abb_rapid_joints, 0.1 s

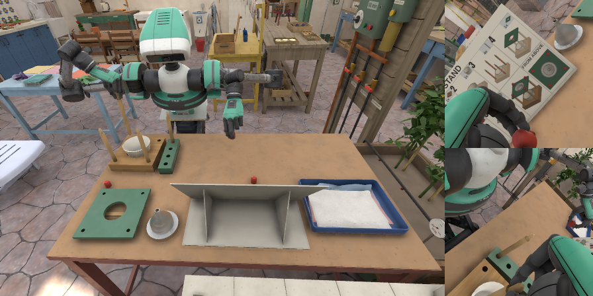R joints 98 70 -40 119 138 -100 -32, 318 -198 308, 0 -1 -100, -17 98 -1, 1, tips 15 34 124, 16 55 126, 7 45 63, -10 43 56, -22 42 51. L joints 67 88 -31 133 76 -75 31, 467 293 200, 12 12 -99, -97 21 -10, 17, tips 15 -30 124, 23 -61 125, 6 -62 126, -10 -43 56, -22 -42 51. Torso joints 165. Base. Camera 1163 283 696, -77 -3 -63, -2 100 -3
T_ROB_R: MoveAbsJ [98.0,69.7,-39.7,119.0,138.5,-100.1,-32.0], vmax, fine, tool0;
T_ROB_R: g_MoveTo 0.9;
T_ROB_R: Set_thumb [15.5,34.3,124.0];
T_ROB_R: Set_index [16.1,55.1,125.9];
T_ROB_R: Set_middle [6.8,45.3,62.8];
T_ROB_R: Set_ring [-10.1,42.8,56.5];
T_ROB_R: Set_little [-21.9,41.5,51.2];
T_ROB_L: MoveAbsJ [66.8,88.4,-30.8,133.1,75.9,-75.0,31.5], vmax, fine, tool0;
T_ROB_L: g_MoveTo 16.7;
T_ROB_L: Set_thumb [15.1,-29.6,124.1];
T_ROB_L: Set_index [23.5,-60.7,125.5];
T_ROB_L: Set_middle [5.7,-61.8,125.5];
T_ROB_L: Set_ring [-10.0,-42.9,55.5];
T_ROB_L: Set_little [-22.0,-41.8,50.6];
Set_torso [164.7];
Set_base [0.0,0.0,0.0];

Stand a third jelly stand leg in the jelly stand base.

T_ROB_R: MoveAbsJ [94.8,77.3,-37.3,121.0,141.9,-101.0,-36.7], vmax, fine, tool0;
T_ROB_R: g_MoveTo 0.0;
T_ROB_R: Set_thumb [16.6,43.2,121.1];
T_ROB_R: Set_index [18.1,45.1,121.9];
T_ROB_R: Set_middle [6.8,45.5,62.5];
T_ROB_R: Set_ring [-10.3,42.9,56.3];
T_ROB_R: Set_little [-21.2,41.7,51.7];
T_ROB_L: g_MoveTo 1.5;
T_ROB_L: Set_thumb [16.5,-49.8,117.8];
T_ROB_L: Set_index [21.7,-50.7,121.9];
T_ROB_L: Set_middle [6.0,-51.8,120.8];
T_ROB_L: Set_ring [-10.1,-43.1,55.2];
T_ROB_L: Set_little [-21.6,-41.8,50.6];
Set_base [-0.1,0.0,0.0];
